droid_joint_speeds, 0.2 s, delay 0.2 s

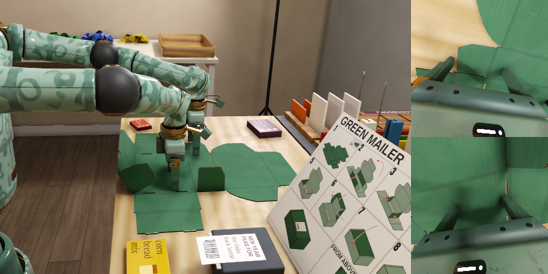R joints 102 8 -114 72 121 -81 90, 554 -36 15, 0 0 -100, -9 -100 0, 95. L joints 91 12 -92 41 117 -95 53, 655 160 17, 0 -3 -100, -9 -100 3, 110. Torso joints 254. Base. Camera 377 -988 542, 24 89 -39, 97 -25 4

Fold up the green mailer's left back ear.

[0.00, 0.00, 0.00, 0.00, 0.00, 0.00, 0.00, 0.13, -0.02, -0.04, 0.00, -0.03, -0.02, 0.02, 0.00, 0.00, 0.000, 0.000, 0.000, 0.00]
